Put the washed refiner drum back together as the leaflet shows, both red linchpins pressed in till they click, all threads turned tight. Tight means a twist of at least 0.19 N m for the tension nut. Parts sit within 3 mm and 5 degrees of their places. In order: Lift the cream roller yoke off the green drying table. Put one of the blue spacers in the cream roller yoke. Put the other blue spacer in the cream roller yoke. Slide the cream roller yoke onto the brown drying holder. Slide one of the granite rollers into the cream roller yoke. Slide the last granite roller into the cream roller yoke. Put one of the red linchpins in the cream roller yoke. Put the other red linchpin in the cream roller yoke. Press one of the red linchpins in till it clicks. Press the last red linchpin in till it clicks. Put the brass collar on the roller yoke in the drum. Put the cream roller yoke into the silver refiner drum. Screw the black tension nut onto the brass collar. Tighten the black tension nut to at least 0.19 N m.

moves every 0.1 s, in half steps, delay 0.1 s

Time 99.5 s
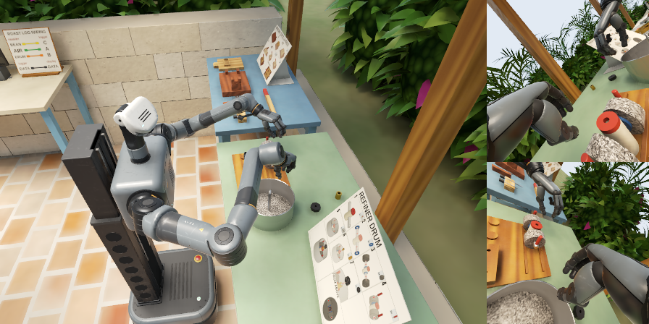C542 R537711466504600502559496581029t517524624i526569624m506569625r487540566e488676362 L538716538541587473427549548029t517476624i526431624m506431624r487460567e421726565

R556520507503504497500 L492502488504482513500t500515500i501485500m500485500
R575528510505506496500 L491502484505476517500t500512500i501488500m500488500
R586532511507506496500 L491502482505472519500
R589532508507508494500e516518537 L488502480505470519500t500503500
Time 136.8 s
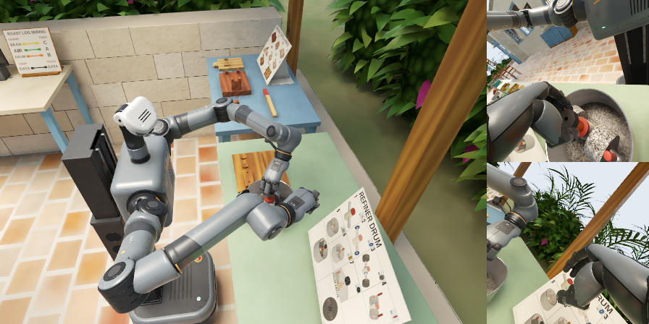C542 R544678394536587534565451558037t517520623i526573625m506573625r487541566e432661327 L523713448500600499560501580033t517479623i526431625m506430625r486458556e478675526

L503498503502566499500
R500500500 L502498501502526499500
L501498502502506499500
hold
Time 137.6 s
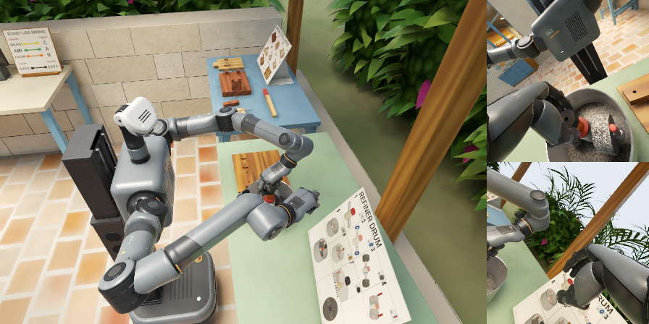C542 R544678394536587534565451558037t517520623i526573625m506573625r487541566e432662327 L523713449500600499591501541034t517480624i526430625m506429626r486458556e481675511

Lt500501500i500499500m500499500
Lt500502500i500498500m500498500
Lt500504500i500495500m500496500r500500501
Lt500505500i501493500m500492499r500501505
L500500500t500502500m500495499r500501505
Lm500498499r500501505
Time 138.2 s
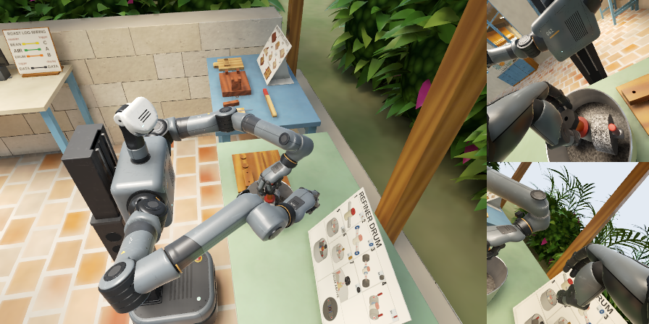C542 R544678394536587534565451558037t517520623i526573625m506573625r487541566e432662327 L523713449500600500591500541045t516485624i526424625m506423625r487458558e481675511

L500500500500498500500r500501505e500492500
L500500500502464499500i500500499r500501505e493488535
L498500499502424499500
R499498502 L496500501500404500500
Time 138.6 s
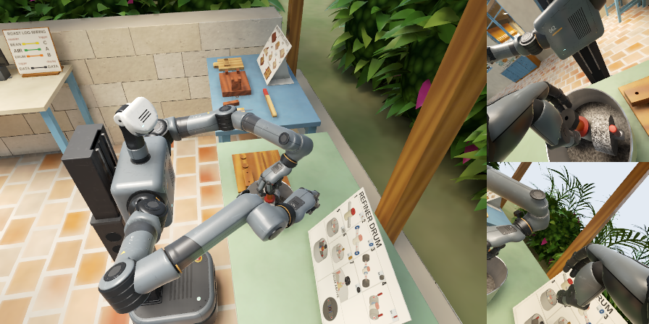C542 R545678393536587534565451558037t517520623i526573625m506573625r487541566e432661327 L524713448500600500586500551048t516485624i526421625m506421624r487460565e481674514

L497498503498398501500e464480601
L498498501498396501500
L497498497498396501500e449454578
L497498497498400499500
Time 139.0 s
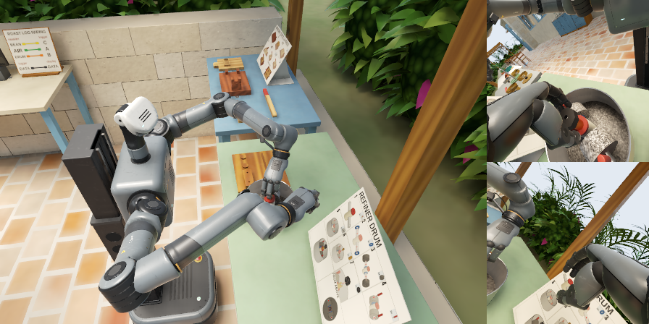C542 R544678394536587534565451558037t517520623i526573625m506573625r487541566e432662327 L524714449500600501527499596047t517485624i526421624m506421624r487460567e473670534

L497498497499402498500e449430535
L497500497500410500500e449402504
L499500496498418501500e448382471
L499500498499422498500e453396457
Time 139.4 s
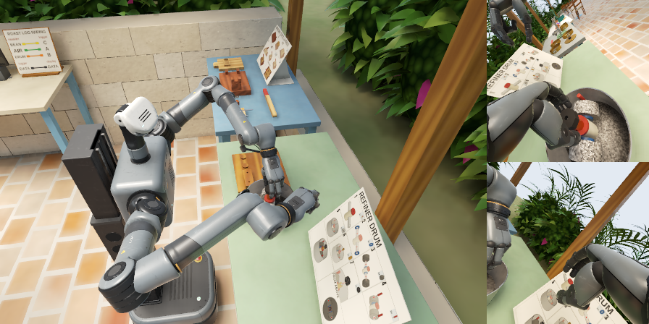C542 R544678394536587534565451558037t517520623i526573625m506573625r487541566e432662327 L524713448499600501455499589047t517485624i526421624m506421624r487460567e462653541

L500500500499422498500
L500500500500422500500
L500500500502418499500e491458446
L502500499502408499500
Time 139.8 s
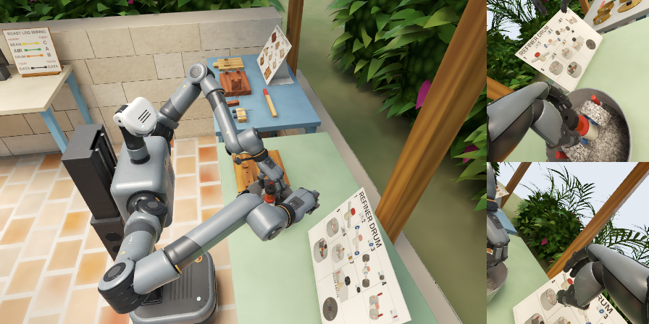C542 R544678394536587534565451558037t517520623i526573625m506573625r487541566e432662327 L524713448499600500413499549047t517485624i526421624m506421624r487460567e455637532

L501498498501400498500e504466416
L501498498501398498500
L502500499502396499500e511486397
L502500499502398501500
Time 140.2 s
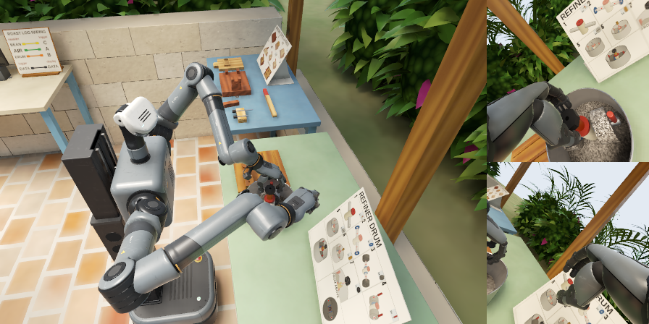C542 R544678394536587534565451558037t517520623i526573625m506573625r487541566e432661327 L524713448500600499403500477047t517485624i526421624m506421624r487460567e456630515

L500500500504398501500
L500500500504398501500e518522408
L498502501502398501500e514528407
L498502501502398501500
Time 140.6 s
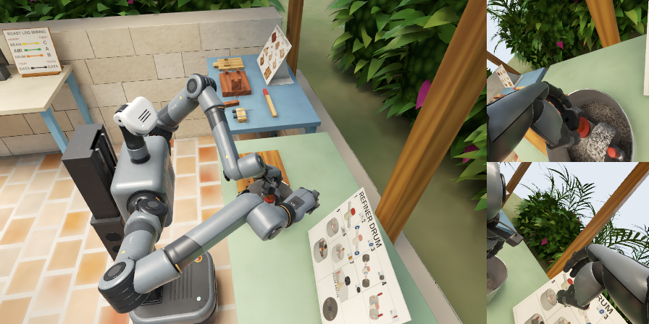C542 R544678394536587534565451558037t517520623i526573625m506573625r487541566e432661327 L525713448500600500448500415047t517485624i526421624m506421624r487460567e460632495

L498500499502418501500
L498502499501460502500
hold
hold
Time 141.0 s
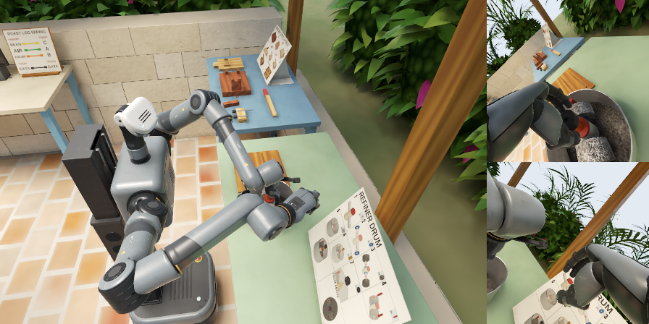C542 R545678393536587534565451558037t517520623i526573625m506573625r487541566e432661327 L525713448500600500502500400047t517485624i526421624m506421624r487460567e464639483

L498498501500500500500
hold
L500500500
Lt500495500i500505500m500505500e496498493
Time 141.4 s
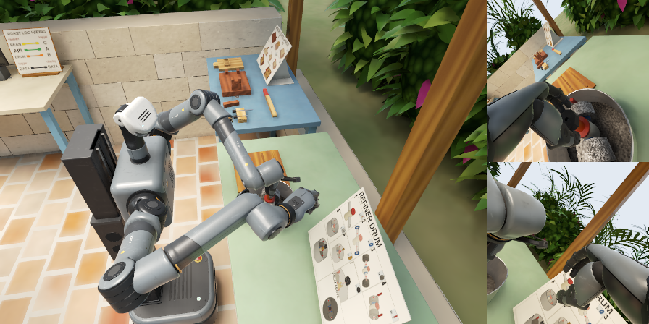C542 R544678394536587534565451558037t517520623i526573625m506573625r487541566e432661327 L524713448500600500502500400047t517485624i526421624m506421624r487460567e464639483

hold
Lt500495500m500505500
Lt500499500i500504500m500505500
Lt500501500i500504500m500505500
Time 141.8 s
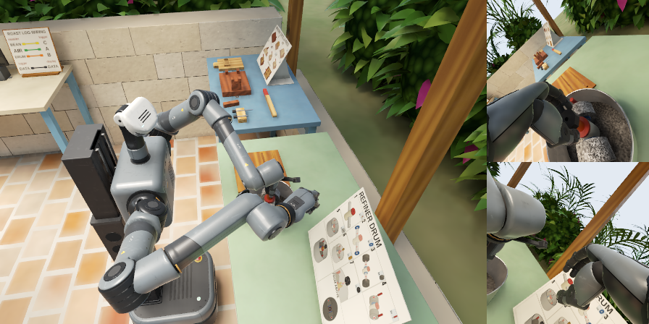C542 R544678394536587534565451558037t517520623i526573625m506573625r487541566e432662327 L524713448500600500502500400039t517481624i526426624m506426624r487460567e463639483

Lm500505500
Li500504501m500499500
Lm500499500
Li500505500
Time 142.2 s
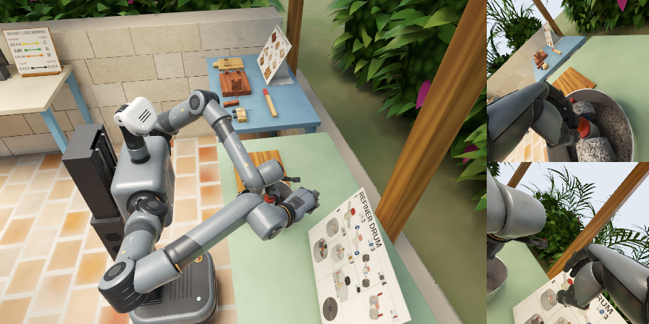C542 R544678394536587534565451558037t517520623i526573625m506573625r487541566e432662327 L524713448500600500502500400036t517483624i526430625m506430625r487460567e463639483

Lt500495499i500502499m500503499
Lt501490499i500504499m500505499r500500498
Lt501490499i500504499m500505499r500500497
L499500498500520500500t501489498i500506498r500500497
L499502498500560500500t501488498i499507498m500506498r500500497
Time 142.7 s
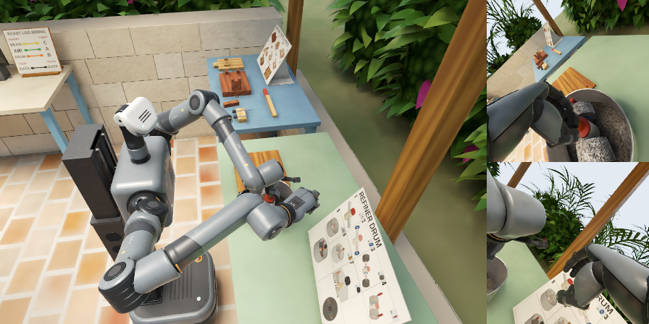C542 R544678394536587534565451558037t517520623i526573625m506573625r487541566e432662327 L524713448500600500502500400033t517480624i526431625m506430625r487460565e463639483

L499502498498590501500t501487498i499508498m500507498r500500497
L499500498498600501500t501487497r500500497e475456567
L498500499498602501500t501484497i499509498m500508498r500500497
L498500499498604501500t501482496m500509497
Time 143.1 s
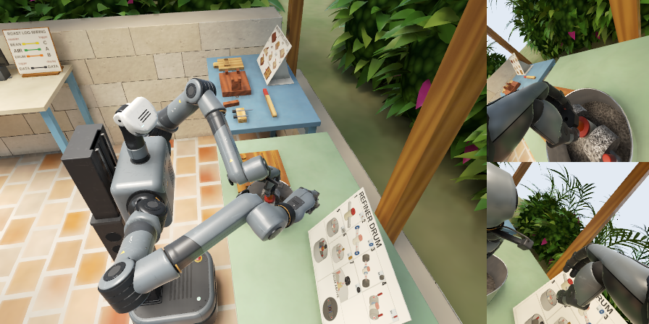C542 R544678394536587534565451558037t517520623i526573625m506573625r487541566e432661327 L525713448500600500446500416032t517480623i525432624m506430624r487460561e459631493

L498500501498604501500i499510498r500499497e481488595
L496500501498602501500
L496500501498602501500t500482496
L496502501498602501500r500499499e495526595
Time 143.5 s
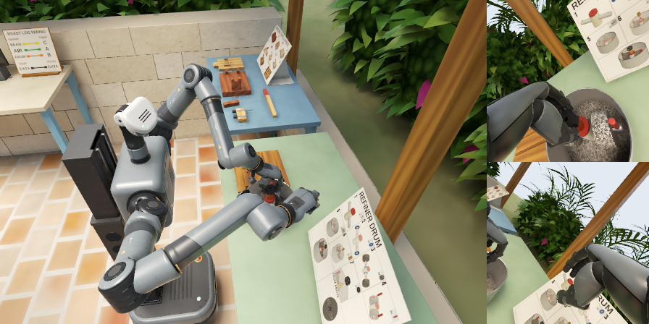C542 R544678394536587534565451558037t517520623i526573625m506573625r487541566e432662327 L524713448500600501402500480032t517479623i525431625m506430624r487459558e455628513

L497500503496598501500
L497500503496588501500
L499500502498580501500
L499500502498576501500e528570557
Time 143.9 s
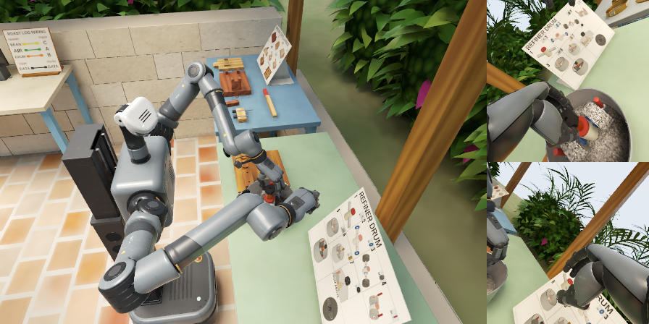C542 R545678394536587534565451558037t517520623i526573625m506573625r487541566e432662327 L524713448500600500414500551031t516479623i525431625m506430624r487458557e455635531

L499500502498576501500e543604559
L501500504498580501500e552624544
L501500504500590500500e554626516
L502500506500598500500
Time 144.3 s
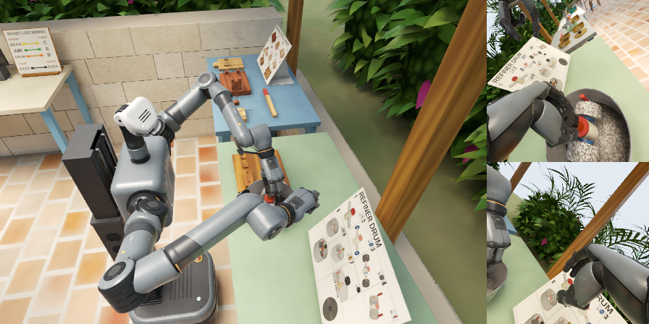C542 R544678394536587534565451558037t517520623i526573625m506573625r487541566e432661327 L523713448500600500458500591031t516479623i525432625m506430624r487458557e463655542

L504500505501602502500
L504500505501602502500
R501500502 L504500505500602500500e547532414
L503500503500602500500
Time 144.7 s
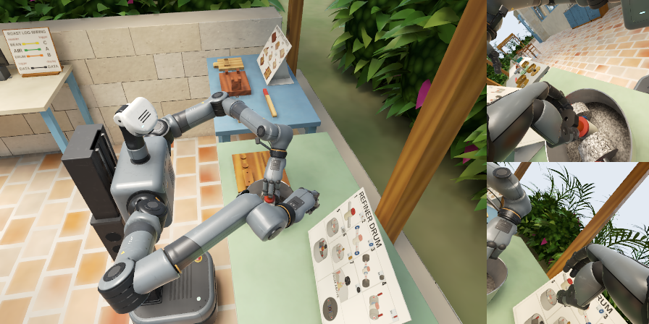C542 R544678393536587534565451558037t517520623i526573625m506573625r487541566e432662327 L523714448500600500532500595031t517479623i525431625m506430624r487458557e474673534

L503500503502602499500e530496392
L502500501502590499500
L502500501504552499500
L502500499
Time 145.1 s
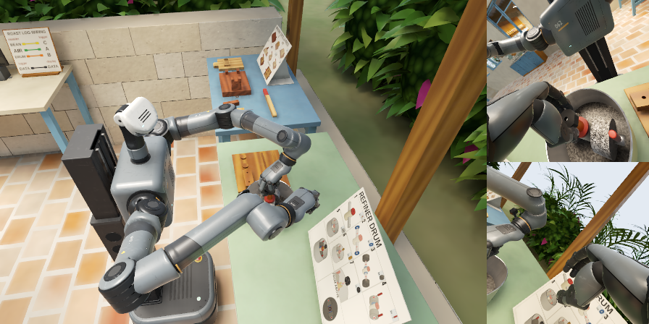C542 R545678394536587534565451558037t517520623i526573625m506573625r487541566e432662327 L523714449500600498588501548031t516478623i525431625m506430625r487458557e481675514

R499498502
Lt501484496i499510497r500499500
Lt501488498i499508498m500508498
hold
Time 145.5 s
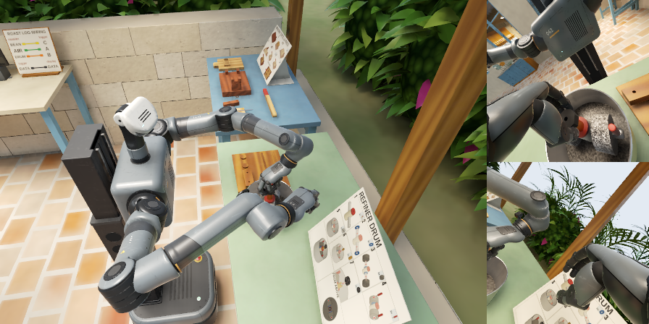C542 R544678394536587534565451558037t517520623i526573625m506573625r487541566e432662327 L523714449500600499591500541031t516479623i525431625m506430625r486458557e481675511

Lt500494499i500503499m500504499
Lt500499500i500499500m500499500r500501500
Lt500501500i500499500
Lt500502500i500499500m500499500
L500500500t500502500i500498500m500498500
Lt500504500i500497500m500496500
Lt500505500i501491500m500494500r500501504
Lt500503500i501494500r500502506
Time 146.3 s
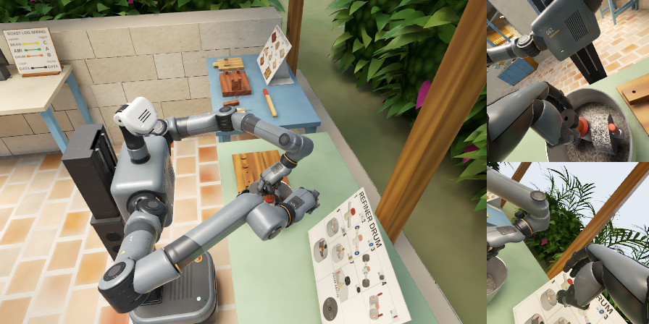C542 R544678394536587534565451558037t517520623i526573625m506573625r487541566e432662327 L524713449500600500591500541039t517482624i526427625m506426625r487458557e481675511

Lr500502506
Lr500501506
L500500500500470500500r500500504
L500500500500426500500e486492577
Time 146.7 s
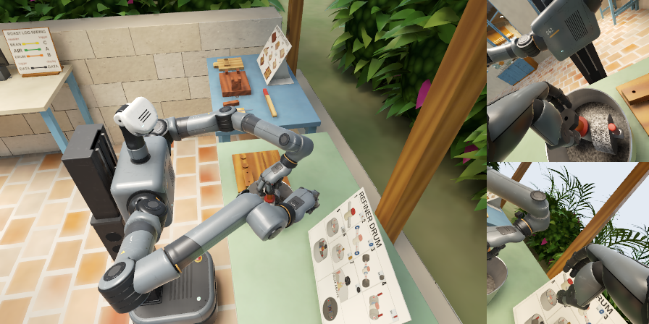C542 R544678394536587534565451558037t517520623i526573625m506573625r487541566e432662327 L524713449500600500591500541047t517485624i526421625m506421625r487460564e481675511

R499500504 L497498503500404500500
L497498503500398500500r500500501e462482604
L498498501498396501500
L497500497498398501500e450458580
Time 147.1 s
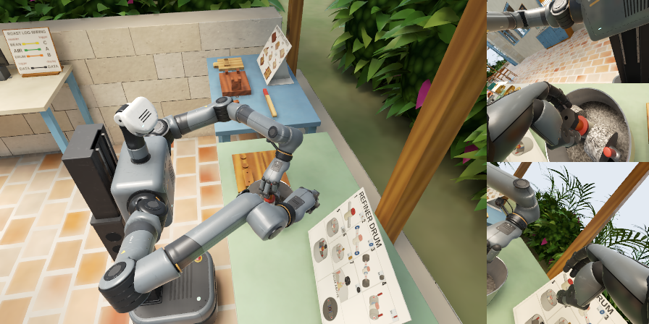C542 R544678394536587534565451558037t517520623i526573625m506573625r487541566e432661327 L524714449500600501547499588047t517485624i526421625m506421625r487460566e476672529

R499500496 L498500494498400501500
L499498496499402498500e448428537
L497498497499408498500e448400506
L497500497498418499500e446382476
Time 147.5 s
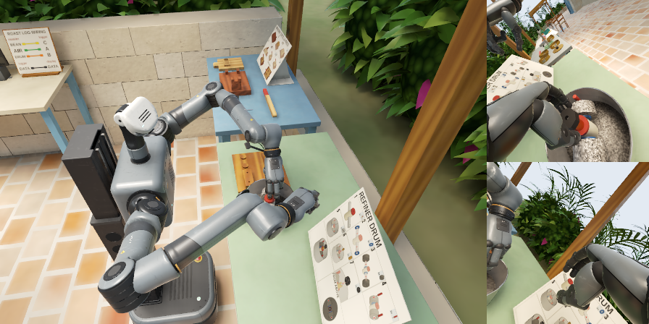C542 R544678394536587534565451558037t517520623i526573625m506573625r487541566e432662327 L524714448499600501472499596047t517485624i526421625m506421625r487460567e465660542

L499500498498424499500e453394459
L500498500500422500500
L500500500500420500500
L501502502502418499500e490460449
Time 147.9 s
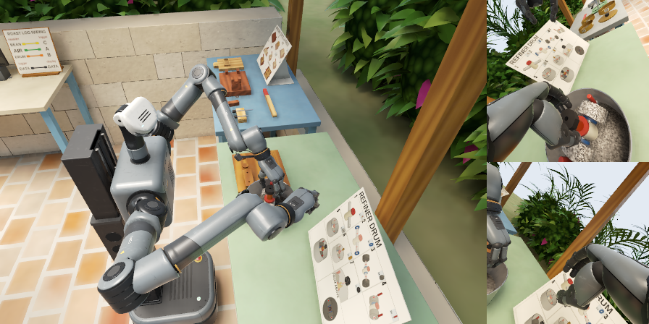C542 R544678394536587534565451558037t517520623i526573625m506573625r487541566e432661327 L524713448499600500422499563047t517485624i526421625m506421625r487460567e456639535

L502500499502410499500
L503498497502400499500e504468418
L501498498501398498500
L502500499504398499500e510484400
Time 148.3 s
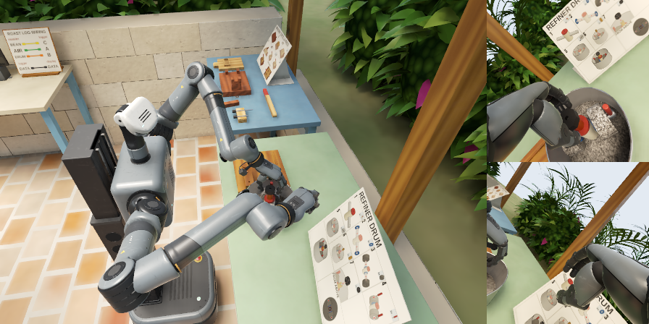C542 R544678394536587534565451558037t517520623i526573625m506573625r487541566e432662327 L524713448499600499400499498047t517485624i526421625m506421625r487460567e456631521

L502500501504398499500
L501500502502398499500e516510400
L500500500502398501500
L500500500502396501500e516530408
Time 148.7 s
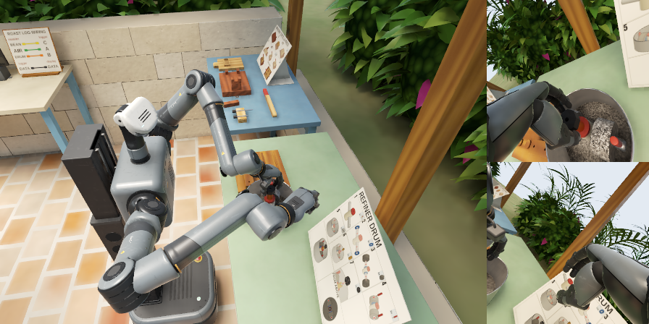C542 R544678394536587534565451558037t517520623i526573625m506573625r487541566e432661327 L525713448500600499430500429047t517485624i526421625m506421625r487460567e459630500

L498502501502398501500
L498500499502414501500e518540439
L498500499501454502500
L498500501
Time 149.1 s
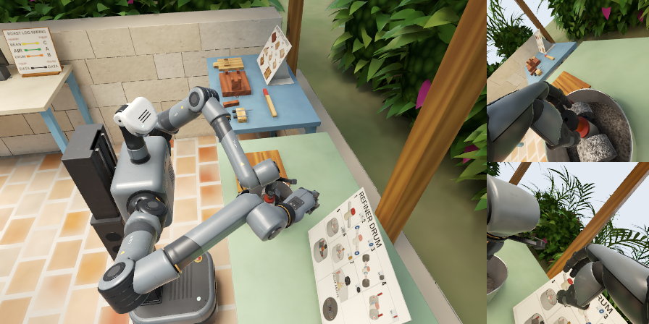C542 R544678393536587534565451558037t517520623i526573625m506573625r487541566e432661327 L525713448500600500497500400047t517485624i526421625m506421625r487460567e463638484

R499498502
hold
hold
Lt500498500i500502500m500502500
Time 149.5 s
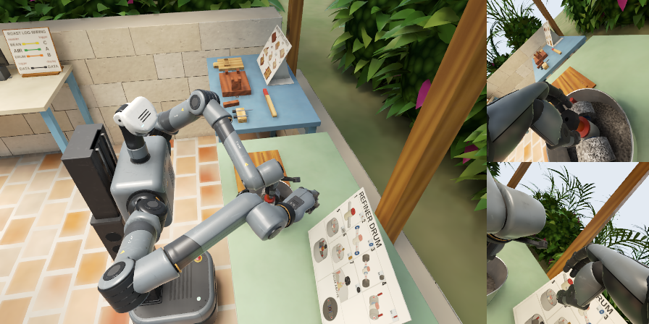C542 R544678394536587534565451558037t517520623i526573625m506573625r487541566e432661327 L524713448500600500502500400047t517485624i526421625m506421625r487460567e463639483

Lt500495500i499506500m500506500
hold
Lt500495500i499506500m500506500
Lt500501500i499506500m500506500
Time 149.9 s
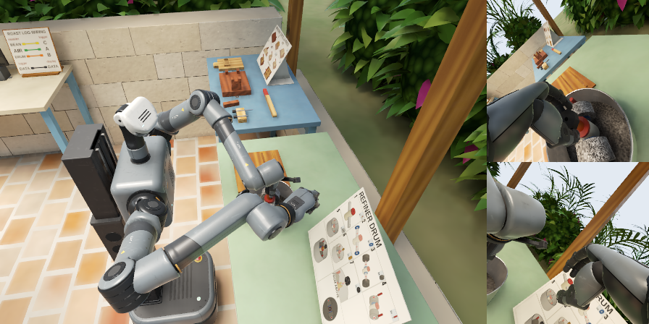C542 R544678394536587534565451558037t517520623i526573625m506573625r487541566e432661327 L524713448500600500502500400039t517482624i526426625m506426625r487460567e463639483

Li499506500m500503500
Lt500496499i500502499m500502499
Lt501487498i500504499m500504498r500500498
Lt502480496i499507498m500508497r500500497
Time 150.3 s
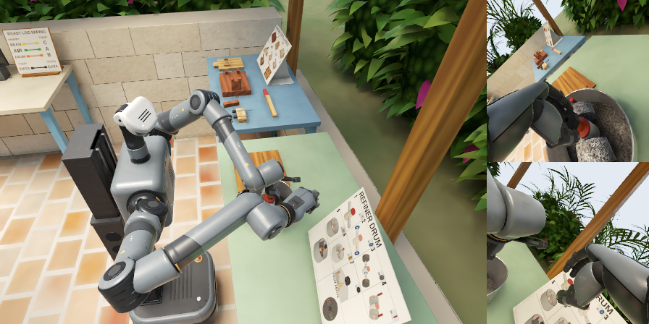C542 R544678394536587534565451558037t517520623i526573625m506573625r487541566e432661327 L524713449500600500502500400036t516482624i526430625m506429625r487460567e463639483

Lt502479496i499509498m500509497r500500497
L500500500500502500500i499511498m500511497r500500497
L500500500500534500500i499511497r500500497
L502500499500576500500r500500497
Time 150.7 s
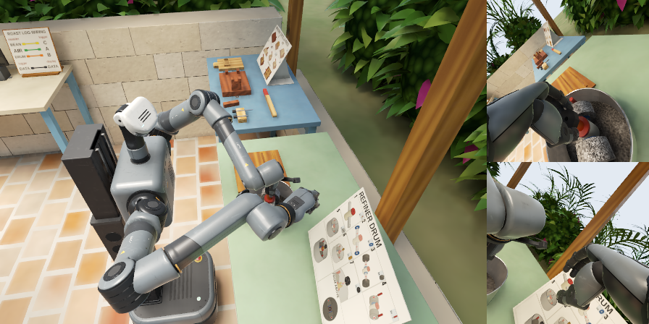C542 R544678394536587534565451558037t517520623i526573625m506573625r487541566e432661327 L524713448500600500501500400033t517479623i526430625m506429625r487460563e463639483

L500500500500598500500r500500497e473454559
L499500498498602501500
L499500498498602501500t502479495r500499497e477470583
L498500499498602501500
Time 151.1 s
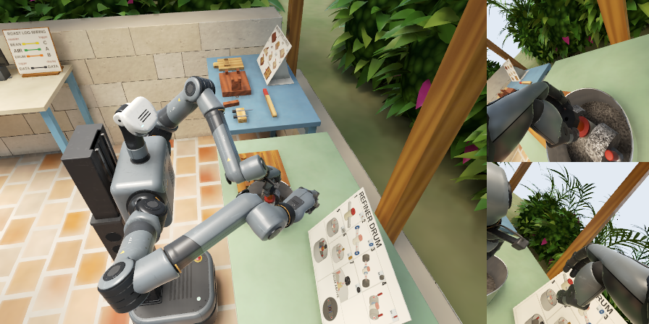C542 R544678394536587534565451558037t517520623i526573625m506573625r487541566e432661327 L524713448500600500439500421033t516479624i526430625m506430625r487460560e459630495

L498500499498602501500e485492595
L498500501498602501500t502480495r500499499
L496500501498600501500e492520598
L496500501496600501500
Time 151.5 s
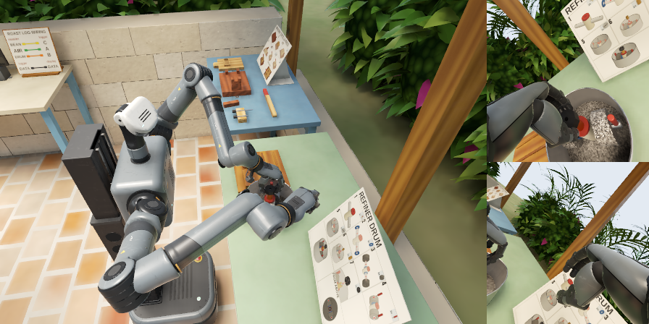C542 R544678394536587534565451558037t517520623i526573625m506573625r487541566e432661327 L524713448500600501401500488033t516479623i526430625m506430625r487459557e455629516

L496500501496592501500e499532571
L497500503498582501500
L498500501498578501500e521556554
L498500501498578501500e538590562
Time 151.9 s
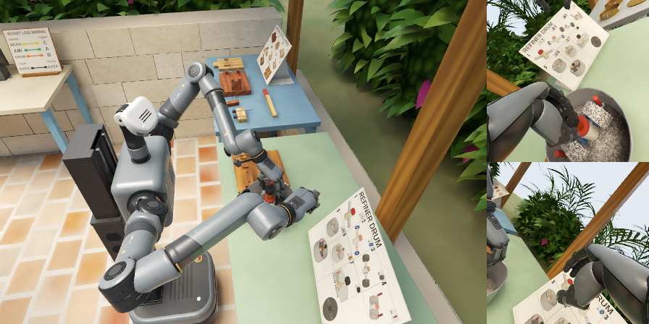C542 R545678394536587534565451558037t517520623i526573625m506573625r487541566e432661327 L524713448500600501417500556033t517479623i526430625m506429625r487458557e455635531

L499500502498578501500e546612554
L499500502499584502500e553628533
L501500504501592502500e555620503
L501500504500600500500
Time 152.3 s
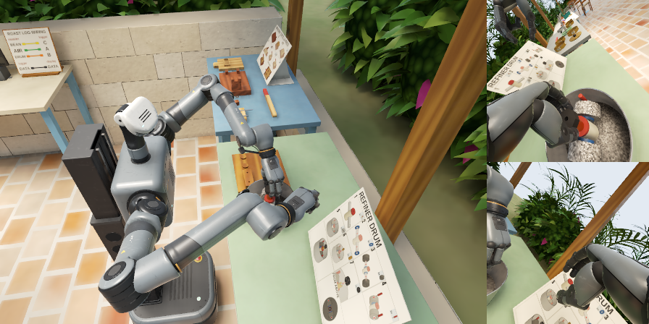C542 R544678394536587534565451558037t517520623i526573625m506573625r487541566e432662327 L524714448500600500465500594033t516479623i526430625m506429625r487458557e464658542

L499500504500602500500
R501500502 L501500504501602502500e547538423
R501500502 L501500504501602502500
L501500504500602500500e533508402
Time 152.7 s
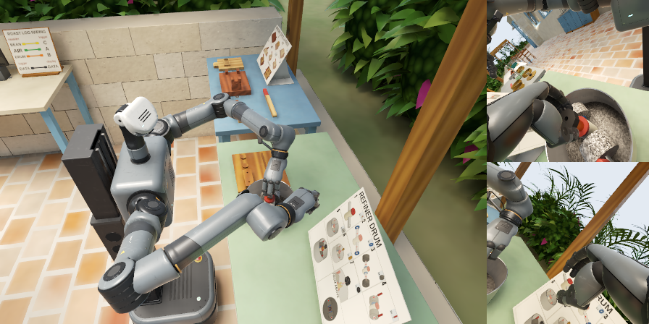C542 R544678394536587534565451558037t517520623i526573625m506573625r487541566e432661327 L523714448500600500540500592033t517479623i526430625m506429625r487458557e475674532

L501500504502602499500
L501500504502576499500e514494417
L501500502502532499500
hold
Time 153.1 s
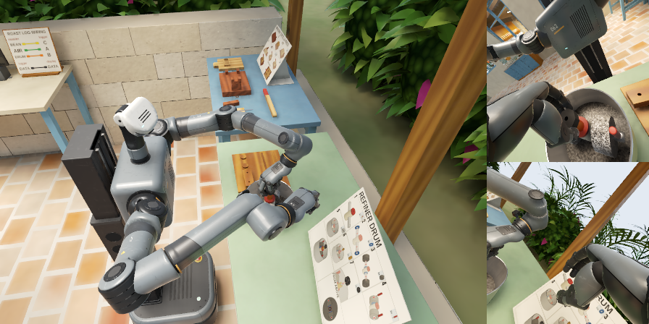C542 R545678393536587534565451558037t517520623i526573625m506573625r487541566e432661327 L523714449499600499590501544033t516479623i526430625m506429625r487458557e481675512

hold
R500500500 Lt502482496r500499500
Lt501491498i500505499m500505498
L501500502500500500500t501500500i500499500m500500501r500501500
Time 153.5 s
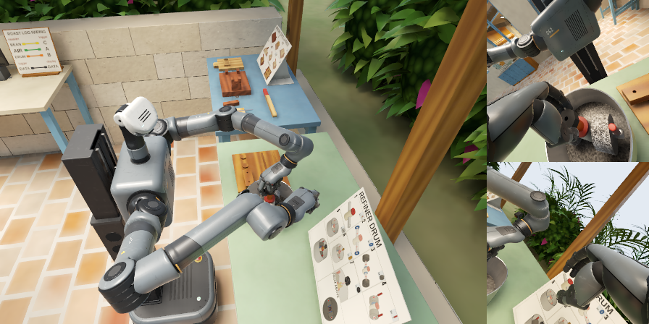C542 R544678394536587534565451558037t517520623i526573625m506573625r487541566e432661327 L523714449500600500591500542033t516479623i526430625m506429625r487458557e481674511

Lt500501500m500499500r500501500
Lt500501500i500499500m500499500
Lt500502500i500498500m500498499
Lt500503500i500497500m500497500
Lt500505500i501494500m500493499r500501504
Lt500503500r500501505
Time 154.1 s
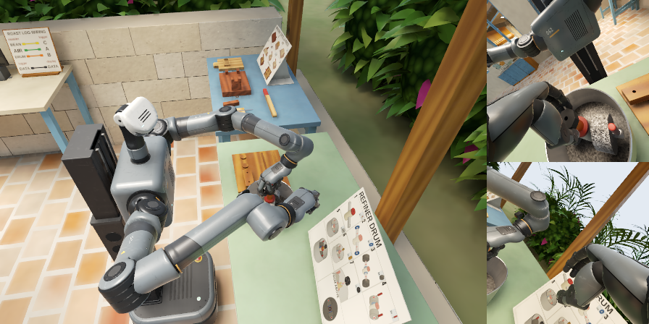C542 R545678394536587534565451558037t517520623i526573625m506573625r487541566e432661327 L524714449500600500591500542040t516482623i526426625m506425625r487458557e481674511

Li500497500m500498500r500501507
Lr500500506
L500498500500474500500t501500500m500501500r500500504
L498498499502432499500r500500502
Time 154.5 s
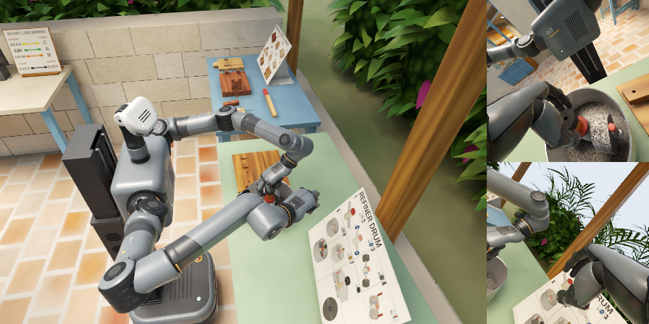C542 R545678394536587534565451558037t517520623i526573625m506573625r487541566e432661327 L524714449500600500591500542047t516485623i526421625m506421625r487460564e481674511

R499498502 L498500501500406500500e475490598
L499498502498398501500
L498498501498398501500e456472595
L497500497500398500500
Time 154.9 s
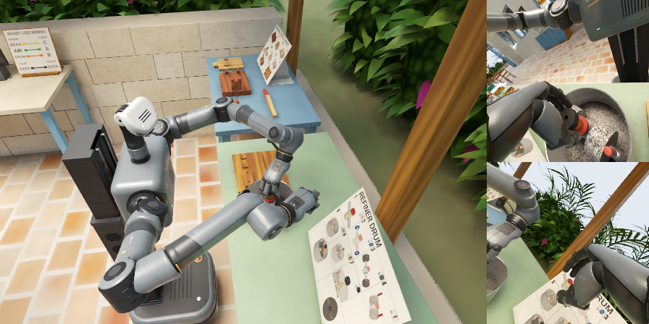C542 R544678394536587534565451558037t517520623i526573625m506573625r487541566e432662327 L524714449500600501549499587047t517485623i526421625m506421625r487460566e476672529

L499498496500398500500e449446562
L499498496498402499500
L497498497498408499500e447404512
L497500497499416498500e446378476
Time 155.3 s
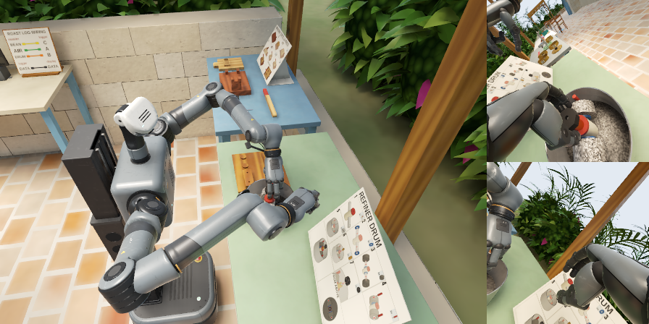C542 R544678394536587534565451558037t517520623i526573625m506573625r487541566e432662327 L524714448499600501474499597047t517485623i526421625m506421625r487460566e466661542

L499498498499422498500e451390458
L500498500500424500500
L500498500500422500500
L502500499501418498500e490456449
